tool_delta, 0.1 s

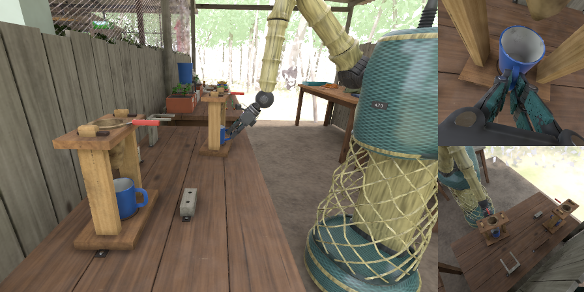R 70 340 1066, -63 77 11, 17 0 99, 10. Base. Camera 1187, 1 36 93, 100 -2 0

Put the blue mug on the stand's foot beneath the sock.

R498500504500500500490 B500500500
